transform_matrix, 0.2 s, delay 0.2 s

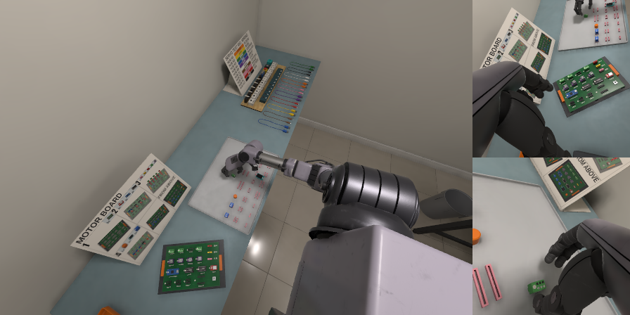R 381 -417 57, 0 -1 -100, 79 61 0, 47, tips 15 17 124, 23 77 125, 5 81 125, -11 40 66, -27 38 59. L 346 280 370, -23 8 -97, -55 81 20, 96, tips 15 12 123, 26 -105 124, 5 -106 125, -16 -106 122, -40 -102 103. Base. Head -64 60. Camera 189 -60 936, 22 -45 -87, -90 -44 0
right matrix: -0.610 0.792 0.000 0.381 0.792 0.610 -0.007 -0.417 -0.006 -0.004 -1.000 0.057; gripper: 0.047; thumb: 0.015 0.017 0.124; index: 0.023 0.077 0.125; middle: 0.005 0.081 0.125; ring: -0.011 0.040 0.066; little: -0.027 0.038 0.059
left matrix: -0.803 -0.548 -0.233 0.346 -0.578 0.813 0.079 0.280 0.146 0.198 -0.969 0.370; gripper: 0.096; thumb: 0.015 0.012 0.123; index: 0.026 -0.105 0.124; middle: 0.005 -0.106 0.125; ring: -0.016 -0.106 0.122; little: -0.040 -0.102 0.103
base: 0.000 0.000 0.000
head: -1.118 1.049

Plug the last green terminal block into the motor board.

right matrix: -0.935 0.356 0.005 0.381 0.356 0.935 -0.003 -0.418 -0.006 -0.001 -1.000 0.050; gripper: 0.029; thumb: 0.015 0.025 0.124; index: 0.023 0.067 0.125; middle: 0.005 0.069 0.125; little: -0.027 0.037 0.059
left matrix: -0.803 -0.548 -0.233 0.346 -0.578 0.813 0.078 0.280 0.147 0.198 -0.969 0.370
